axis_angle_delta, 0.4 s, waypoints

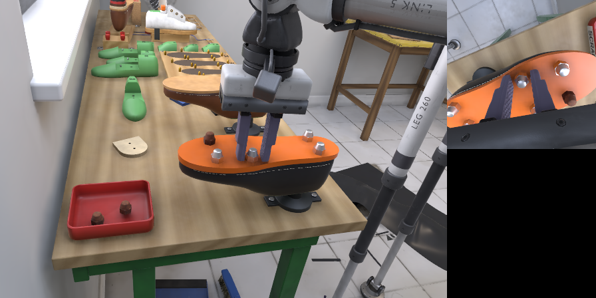R 698 -127 130, 0 0 -100, 88 -48 0, 25. Camera 998 189 395, -52 -67 -53, -82 56 10

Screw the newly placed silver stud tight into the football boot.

position: 0.1 0.0 -0.1; rotation: -0.01 0.00 1.00 6.6; gripper: 0.7
